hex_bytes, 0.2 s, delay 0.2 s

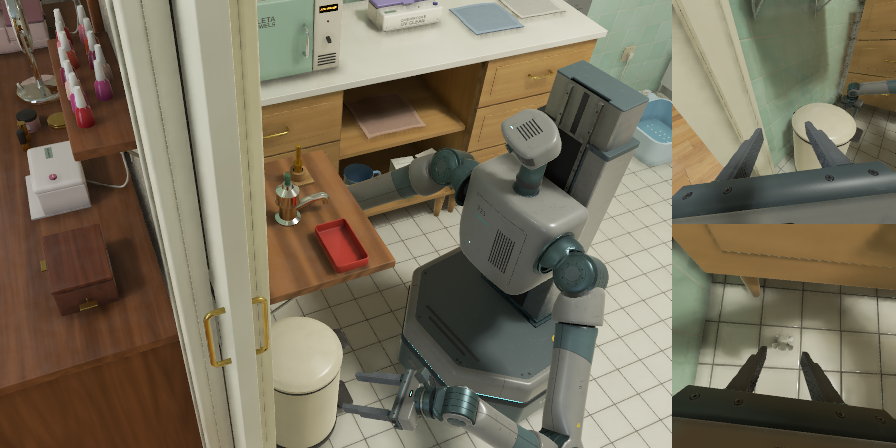R -219 1775 1469, -11 94 32, 94 0 33, 62. L 106 1326 782, -84 42 35, 36 -5 93, 76. Camera 1858, 3 70 71, 100 -5 0

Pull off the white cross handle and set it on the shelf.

8317EE8D4800800800846800800800800800800677
